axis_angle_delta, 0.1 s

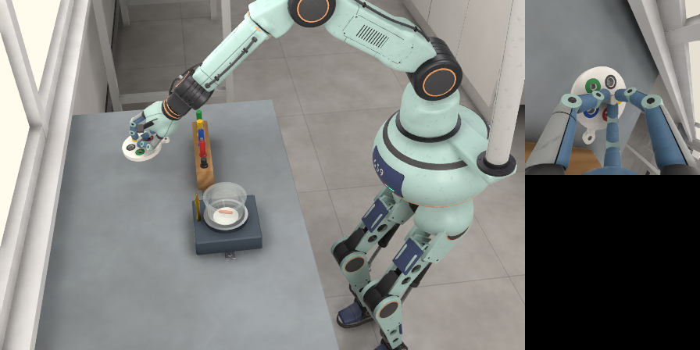R 657 -278 114, 51 -44 -74, -13 -89 44, 10, tips 0 -13 146, 10 6 145, -12 7 146. Base. Camera 866 1035 1109, -30 -69 -66, -92 39 0

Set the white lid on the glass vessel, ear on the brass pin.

position: -1.6 3.5 1.2; rotation: 0.13 0.14 0.98 9.5; gripper: 1.2; thumb: 0.0 2.2 -1.3; index: -2.5 -1.5 -1.9; middle: 2.7 -1.6 -2.0
base: 0.0 0.0 0.0
